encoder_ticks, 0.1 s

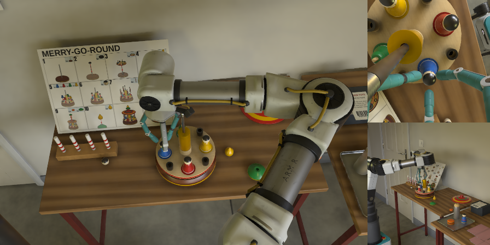R joints 112 49 -99 124 102 -84 -48, 511 -149 126, -2 5 -100, -53 85 6, 27, tips 0 -20 199, 18 10 199, -17 11 199. Torso joints 262. Base. Camera -40 -152 979, 58 -7 -81, -18 -98 -4
3326,2610,916,3464,3204,1091,1501,27,0,-20,199,18,10,199,-17,11,199,262,0,0,2048

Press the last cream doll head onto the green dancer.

3348,2565,917,3454,3215,1090,1542,29,0,-21,200,18,10,199,-17,11,199,260,0,0,2048
